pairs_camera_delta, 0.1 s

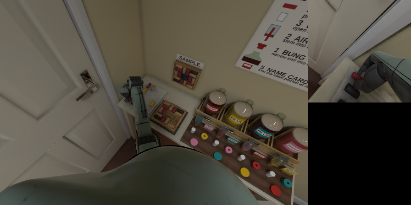R -181 -31 965, 16 49 86, -83 -41 38, 9, tips 19 36 149, 21 76 150, 8 52 90, -13 49 80. Base. Head 21 55. Camera 802, 0 -57 -82

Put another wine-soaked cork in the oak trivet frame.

position x=+0 y=+1 z=+0 rotation rx=+0.0 ry=-0.3 rz=-0.4 grip=-9 thumb thumb_x=+0 thumb_y=+2 thumb_z=+0 index index_x=+0 index_y=-2 index_z=+0 middle middle_x=+0 middle_y=+0 middle_z=+0 ring ring_x=+0 ring_y=+0 ring_z=+0 | base forward=+0 left=+0 turn_left=+0.0
